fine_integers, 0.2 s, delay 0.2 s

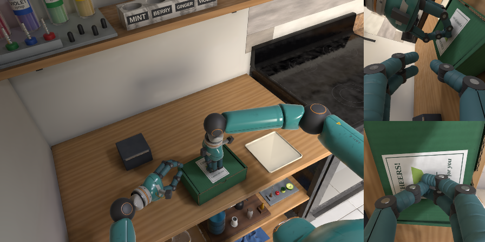R 532 5 969, 10 2 -99, -99 -2 -10, 0, tips 0 -2 144, 12 4 145, -12 2 145. L 533 136 1040, 32 -92 -22, -35 10 -93, 16, tips 0 17 145, 12 -16 146, -12 -16 147. Base. Camera -3 349 1799, 66 -31 -68, -49 -87 -8
53186,518,96914,-21844,21360,-947,0,0,-193,14371,1152,413,14473,-1152,217,14524,53306,13581,103967,-7720,23115,-19545,1609,0,1702,14534,1152,-1615,14624,-1152,-1621,14656,0,0,0

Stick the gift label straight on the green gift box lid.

48178,-375,96528,-21884,21407,-887,0,0,864,13805,1151,-205,14245,-1152,-614,14198,53329,13617,103971,-7724,23112,-19541,1661,0,1756,14537,1152,-1626,14619,-1152,-1602,14651,-12,3,0
